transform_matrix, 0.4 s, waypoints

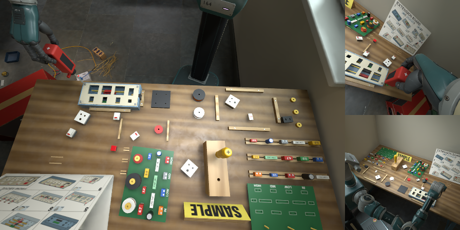R 559 -405 242, 3 0 -100, 97 23 3, 35, tips 14 20 124, 23 70 125, 5 71 125, -10 43 56, -21 42 51. Base. Camera 734 94 667, -30 -12 -95, -40 92 1
matrix: -0.229 0.973 0.030 0.559 0.974 0.229 0.004 -0.405 -0.003 0.030 -1.000 0.242; gripper: 0.035; thumb: 0.014 0.020 0.124; index: 0.023 0.070 0.125; middle: 0.005 0.071 0.125; ring: -0.010 0.043 0.056; little: -0.021 0.042 0.051
base: 0.000 0.000 0.000

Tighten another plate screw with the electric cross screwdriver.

matrix: -0.228 0.973 0.029 0.558 0.974 0.228 0.004 -0.405 -0.003 0.029 -1.000 0.234; gripper: 0.020; thumb: 0.018 0.062 0.109; index: 0.021 0.049 0.119; middle: 0.005 0.050 0.117; ring: -0.010 0.044 0.056; little: -0.022 0.042 0.051
